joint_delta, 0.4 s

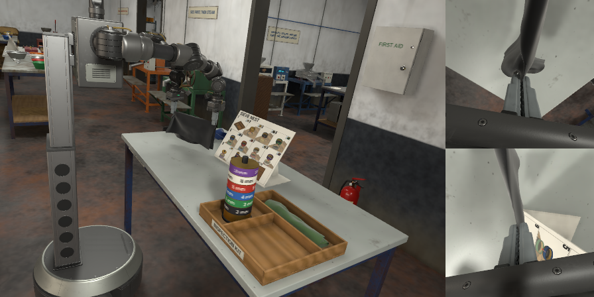R joints 89 -11 -128 37 -64 29 25, 648 -54 193, 0 0 -100, 87 50 0, 2. L joints 92 25 -114 101 -70 -2 -75, 496 206 190, -3 5 -100, -87 -50 0, 2. Torso joints 884. Base. Camera -119 -1567 654, 46 82 -34, 89 -45 12

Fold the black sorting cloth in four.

R497498496494500499498499 L522409432426467578510498 T502 B500500500
